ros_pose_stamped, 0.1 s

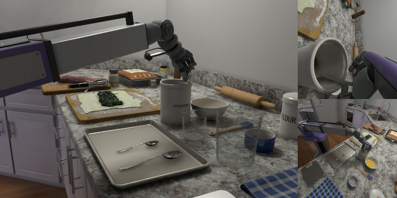R 431 805 171, 50 5 -87, -15 99 -2, 16, tips 17 23 104, 17 72 105, 6 35 86, -9 31 78, -18 32 69. Camera 652 -182 366, -35 90 -26, 93 36 0
pose: {position: {x: 0.4309, y: 0.8046, z: 0.1710}, orientation: {x: -0.075, y: 0.963, z: 0.008, w: 0.259}}
gripper: {position: 0.0161}
thumb: {thumb_x: 0.0173, thumb_y: 0.0226, thumb_z: 0.1045}
index: {index_x: 0.0171, index_y: 0.0720, index_z: 0.1050}
middle: {middle_x: 0.0060, middle_y: 0.0354, middle_z: 0.0860}
ring: {ring_x: -0.0086, ring_y: 0.0310, ring_z: 0.0779}
little: {little_x: -0.0179, little_y: 0.0318, little_z: 0.0693}

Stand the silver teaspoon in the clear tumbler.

pose: {position: {x: 0.4247, y: 0.8011, z: 0.1952}, orientation: {x: -0.075, y: 0.963, z: 0.008, w: 0.259}}
gripper: {position: 0.0166}
thumb: {thumb_x: 0.0167, thumb_y: 0.0220, thumb_z: 0.1047}
index: {index_x: 0.0168, index_y: 0.0718, index_z: 0.1049}
middle: {middle_x: 0.0058, middle_y: 0.0355, middle_z: 0.0864}
ring: {ring_x: -0.0086, ring_y: 0.0309, ring_z: 0.0780}
little: {little_x: -0.0179, little_y: 0.0329, little_z: 0.0708}
